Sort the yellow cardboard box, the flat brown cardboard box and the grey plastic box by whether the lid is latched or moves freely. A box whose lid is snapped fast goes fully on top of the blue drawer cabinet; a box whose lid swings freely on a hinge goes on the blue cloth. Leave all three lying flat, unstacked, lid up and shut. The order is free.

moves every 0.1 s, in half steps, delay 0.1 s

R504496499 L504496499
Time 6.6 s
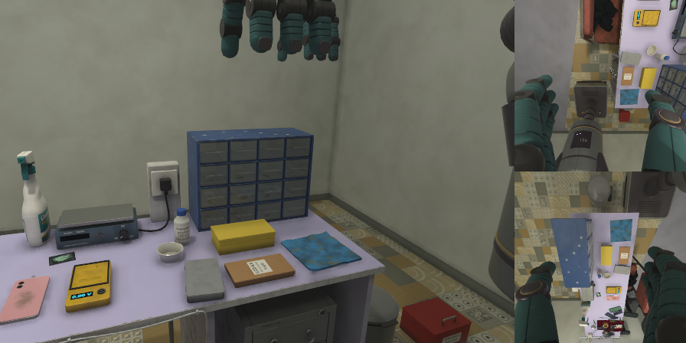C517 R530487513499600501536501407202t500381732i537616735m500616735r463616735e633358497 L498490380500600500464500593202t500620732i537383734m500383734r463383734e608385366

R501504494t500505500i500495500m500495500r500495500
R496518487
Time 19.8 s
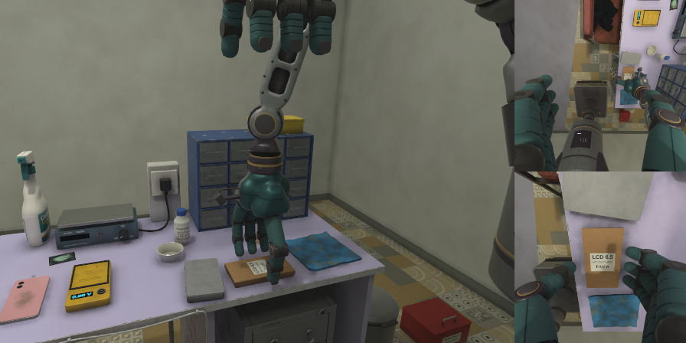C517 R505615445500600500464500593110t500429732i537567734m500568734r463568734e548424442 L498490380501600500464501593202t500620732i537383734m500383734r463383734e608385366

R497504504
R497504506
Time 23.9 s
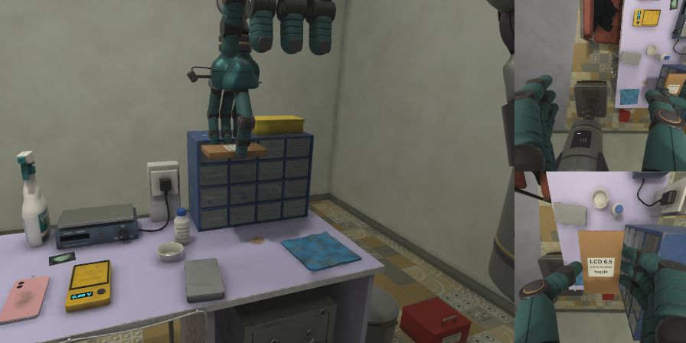C517 R484546481500600499464501593085t500444732i537558734m500558734r463558735e569389463 L498490380501600500464500593202t500620732i537383734m500383734r463383734e608385366

R472432585
R475444591
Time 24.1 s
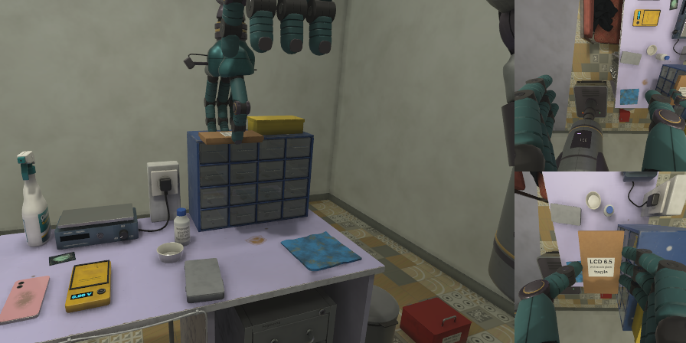C517 R481539489500600499464501593085t500444732i537558734m500558734r463558735e571388467 L498490380501600500464500593202t500620732i537383734m500383734r463383734e608385366

R478460600
R479474604
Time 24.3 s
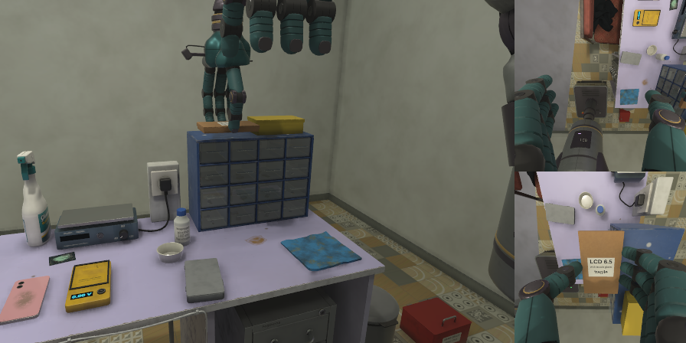C517 R479534499501600499464501593085t500444732i537558734m500558734r463558735e571388471 L498490380500600500464500593202t500620732i537383734m500383734r463383734e608385366

R481492604
R484506601
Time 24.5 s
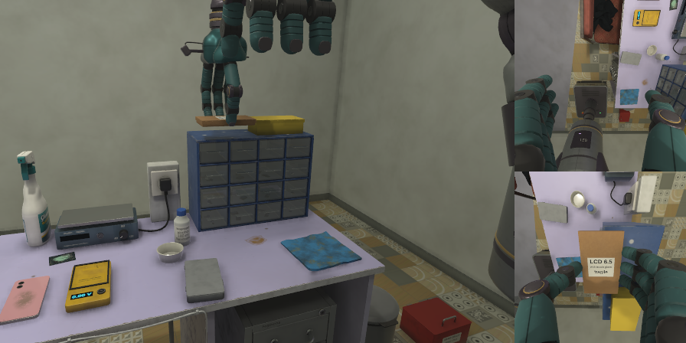C517 R476532510501600499464501593085t500444732i537558734m500558734r463558735e569391476 L498490380500600500464500593202t500620732i537383734m500383734r463383734e608385366

R487522583
R490534563501500504500
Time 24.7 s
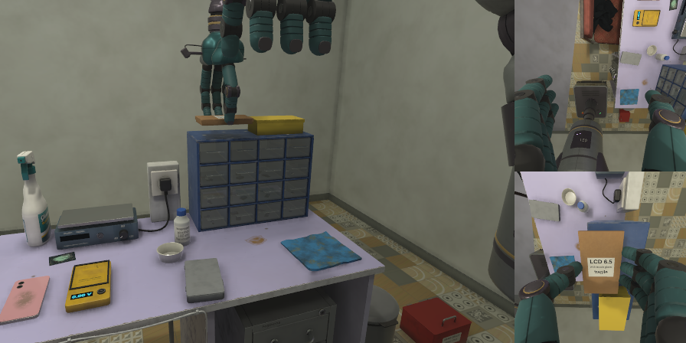C517 R474533521502600499464502593085t500444732i537558734m500558734r463558735e566396480 L498490380500600500464500593202t500620732i537383734m500383734r463383734e609385366

R496540536
R501536516 L505496497
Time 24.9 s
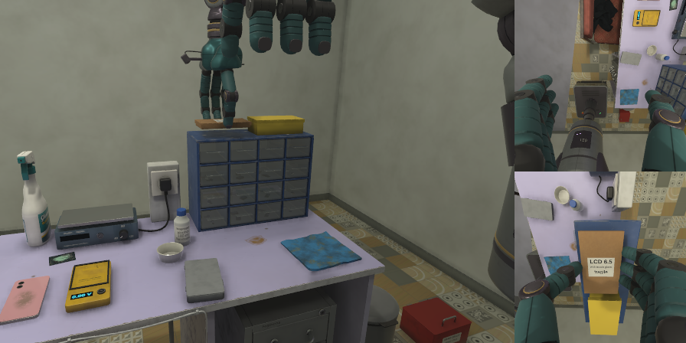C517 R473538527501600499464502593085t500444732i537558734m500558734r463558735e564400484 L498490380500600500464500593202t500620732i537383734m500383734r463383734e609385366

R502526502
R502514498
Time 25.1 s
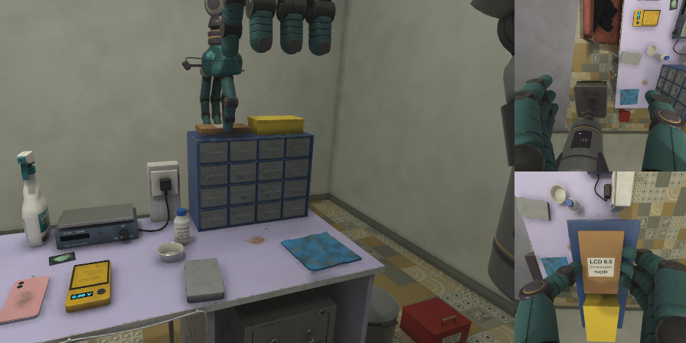C517 R473542528501600499464502593085t500444732i537558734m500558734r463558735e563403486 L498490380500600500464500593202t500620732i537383734m500383734r463383734e609385366

R504504499
hold
